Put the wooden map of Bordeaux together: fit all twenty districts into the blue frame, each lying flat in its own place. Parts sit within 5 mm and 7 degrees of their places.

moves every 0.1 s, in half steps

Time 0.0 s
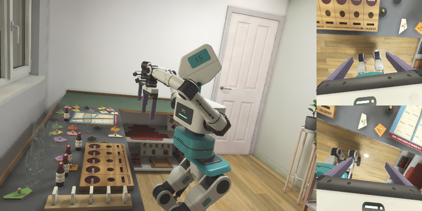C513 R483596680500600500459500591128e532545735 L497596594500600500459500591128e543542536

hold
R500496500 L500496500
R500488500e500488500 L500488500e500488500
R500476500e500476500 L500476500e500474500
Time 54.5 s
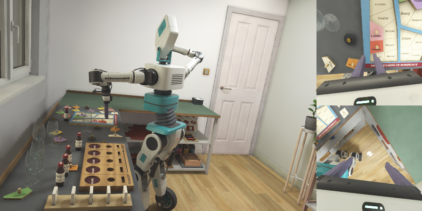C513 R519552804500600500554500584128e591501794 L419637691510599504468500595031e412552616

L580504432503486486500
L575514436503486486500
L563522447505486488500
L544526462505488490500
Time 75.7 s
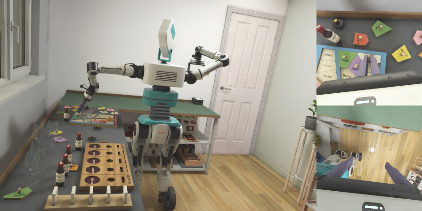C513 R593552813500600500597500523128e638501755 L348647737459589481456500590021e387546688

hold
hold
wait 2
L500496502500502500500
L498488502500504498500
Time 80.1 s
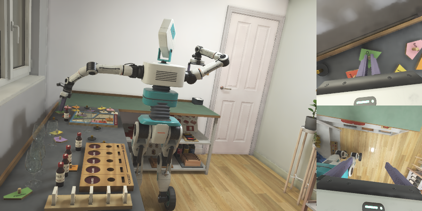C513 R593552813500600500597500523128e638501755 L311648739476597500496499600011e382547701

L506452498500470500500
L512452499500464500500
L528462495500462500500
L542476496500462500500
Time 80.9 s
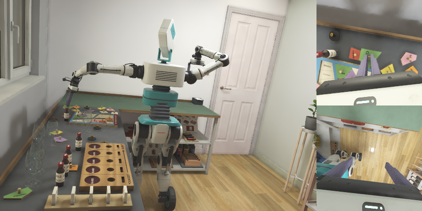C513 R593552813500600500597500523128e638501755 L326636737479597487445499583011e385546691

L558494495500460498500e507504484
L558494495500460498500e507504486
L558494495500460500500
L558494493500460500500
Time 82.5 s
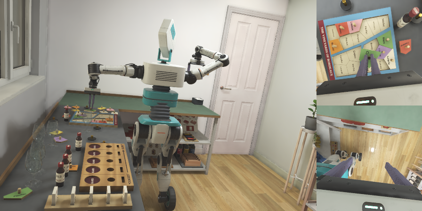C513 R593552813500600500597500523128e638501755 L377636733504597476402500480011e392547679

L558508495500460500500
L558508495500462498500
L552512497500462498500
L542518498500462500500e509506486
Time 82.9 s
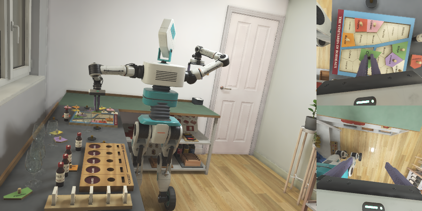C513 R593552813500600500597500523128e638501755 L390638732511597479412500452011e394547676

L530524498500466500500
L516526501502472500500
L506520500500482500500
L500512498500492500500
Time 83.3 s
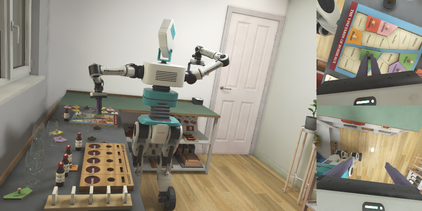C513 R593552813500600500597500523128e638502755 L394643732515597481424500435011e394548676

hold
L500500500
L500500500500500500500
L500500500
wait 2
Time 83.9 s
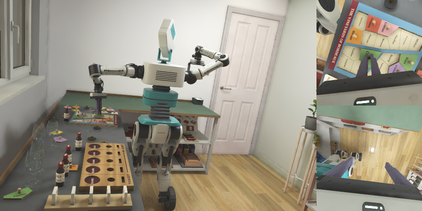C513 R593552813500600500597500523128e638501755 L394644731515597482425500434011e394548676

L504502502
L506506504498500500500
L504512504
L500514500
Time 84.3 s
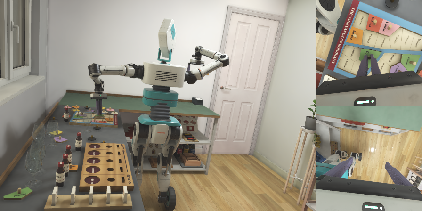C513 R593552813500600500597500523128e638501755 L395645732516597481425499434011e393548677

L496512496
L496508496
L498506496
L498506498500500500520
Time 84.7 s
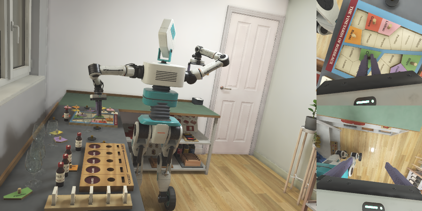C513 R593552813500600500597500523128e638502755 L394647731516597481425499434011e393548678

hold
L500502500
hold
hold
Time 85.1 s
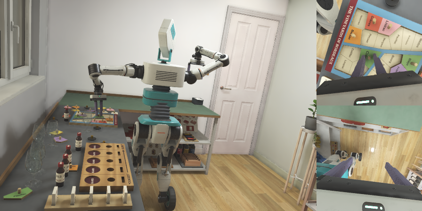C513 R593552813500600500597500523128e638502755 L394648731516597481425499434031e393548678

hold
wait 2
L500496500500498500500
L500492502500496500500
L500480504502488500500
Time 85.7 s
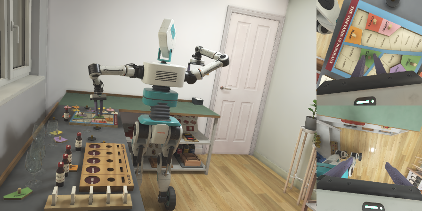C513 R593552813500600500597500523128e638502755 L394646732516597482426499432031e393548677

L501470512504480502500e515510481
L504466532504472504500
L505466554504466506500
L506474578504464506500
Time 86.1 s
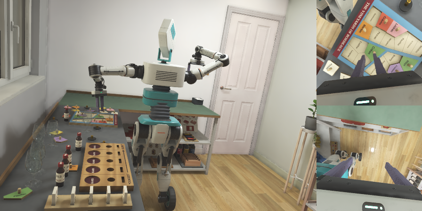C513 R593552813500600500597500523128e638501755 L395639740516598488444499417031e394549676

L509482597506464506500
L511486605506464506500e460500574
L511488607504464506500e462500580
L511490607504464506500
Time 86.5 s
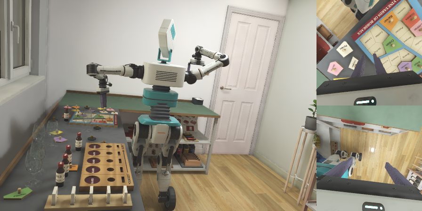C513 R593552813500600500597500523128e638502755 L397636763513599495468500405031e385549692

L511494607504464508500
L511502607502462508500
L511508607502462508500
L511512607502464508500
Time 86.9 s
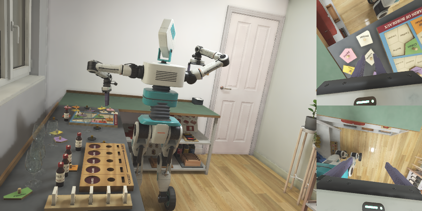C513 R593552813500600500597500523128e638501755 L399637787508600499495499400031e379546715

L511514605502464508500
L509516599502464508500e511488601
L508518587502466508500e515492595
L505518564502470506500
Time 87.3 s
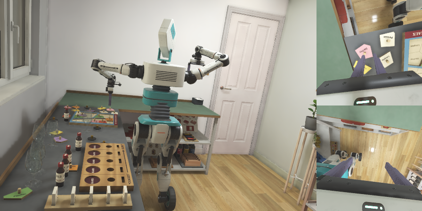C513 R593552813500600500597500523128e638501755 L401640807502600500521499402031e381544738

L504522538502476506500
L499516516502484504500
L498508504500492502500
hold
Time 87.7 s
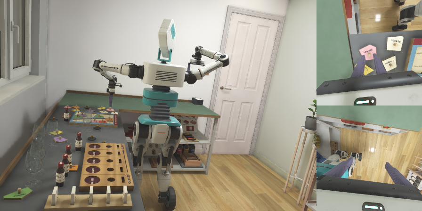C513 R593552813500600500597500523128e638501755 L401643810500600500532500405031e383545745

hold
L500500500
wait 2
L502510500
L504522500
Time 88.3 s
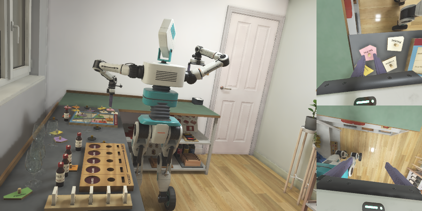C513 R593552813500600500597500523128e638501755 L402645811500600500531500405031e383545745

L502528500
L500530500
L500524502
L500516500
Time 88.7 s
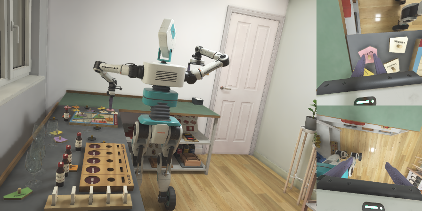C513 R593552813500600500597500523128e638501755 L402650811500600500531500405031e384547747

hold
L500502500
L500500500500500500469
hold
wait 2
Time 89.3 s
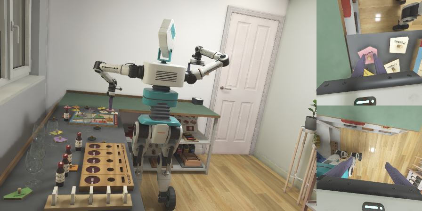C513 R593552813500600500597500523128e638501755 L402651811500600500531500405028e384548747

hold
hold
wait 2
L500494502
L500488500500502500500
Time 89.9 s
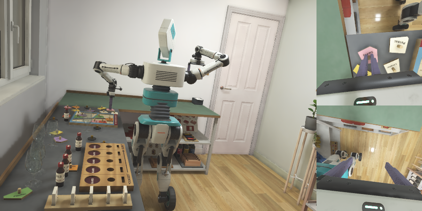C513 R593552813500600500597500523128e638501755 L402651811500600500531500405011e384548747

L500472500500506500500
L500456498500510500500
L499448486500512500500
L498448470500512500500
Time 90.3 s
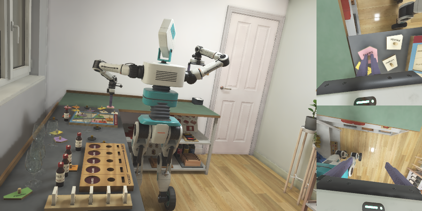C513 R593552813500600500597500523128e638501755 L402642809500600500525500403011e382545743

L495458444500512500500
L492470417498514500500
L491480399498514500500
L489484393500512500500
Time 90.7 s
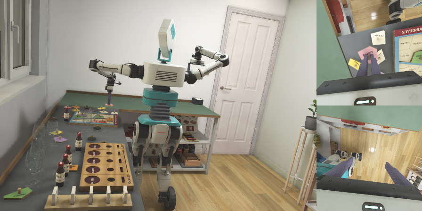C513 R593552813500600500597500523128e638501755 L400635793499600501515501401011e379544724

L490492389498512500500
L490500389498514500500
L490510391498514500500e530524379
L489516393498512500500e540528382
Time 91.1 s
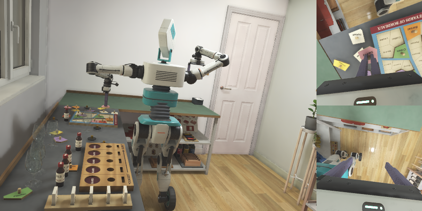C513 R593552813500600500597500523128e638502755 L398635769499600501505501400011e383548697

L491522401498512500500
L490526413498512500500
L493532440498512500500
L496534468498510500500
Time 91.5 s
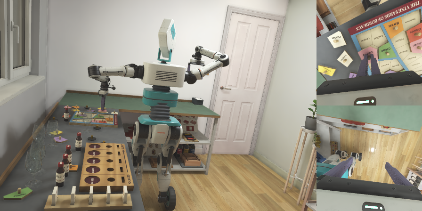C513 R593552813500600500597500523128e638501755 L396640751500600500496500400011e392551679

L499524488500506500500
L500512498500504500500
L500506500
hold
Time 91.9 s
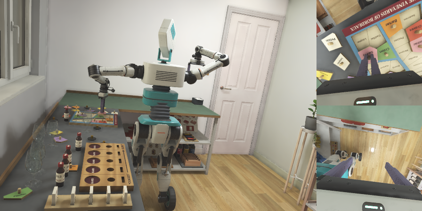C513 R593552813500600500597500523128e638501755 L396644749499600500492500400011e392550679

hold
hold
L504500500
L506502500
L508504500
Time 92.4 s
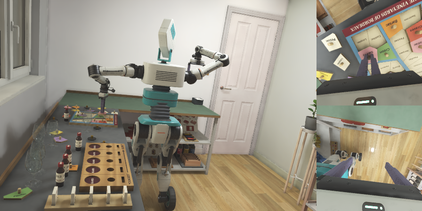C513 R593552813500600500597500523128e638501755 L397644749499600500492500400011e392550679

L508506500
L504510500
L500512500500498498500
L496510500
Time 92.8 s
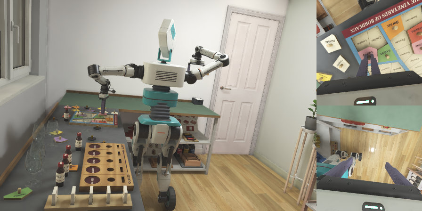C513 R593552813500600500597500523128e638501755 L398646749500600500493500400011e391550680

L492504500
L492502500
L494502502
L496506502
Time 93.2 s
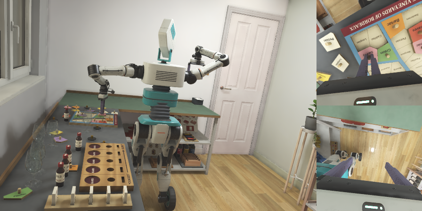C513 R593552813500600500597500523128e638501755 L396647749500600500493500400011e391550681

L498506500500500500520
L500504500
hold
hold
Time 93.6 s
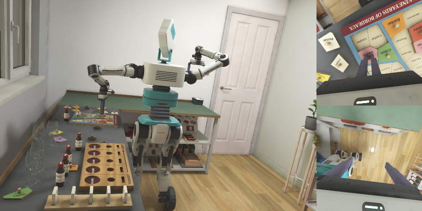C513 R593552813500600500597500523128e638501755 L396648749500600500493500400023e391550681

hold
hold
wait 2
L500496500500498500500e504508494
L498488500500494500500
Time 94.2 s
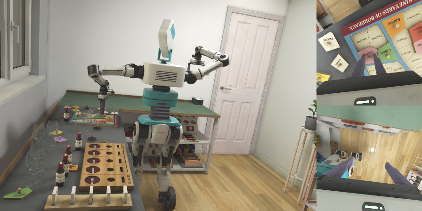C513 R593552813500600500597500523128e638502755 L396648749500600500494500400031e391550681

L494472502500484500500
L484460505500474500500
L459460512500466500500
L431468521500462500500
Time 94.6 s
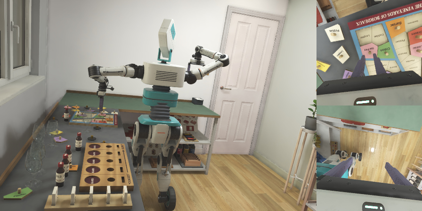C513 R593552813500600500597500523128e638502755 L391640751500600500512500401031e392551678

L410476527500462500500e485506527
L398482533500462500500e478504539
L394488533500462502500e476500545
L394494531500462502500
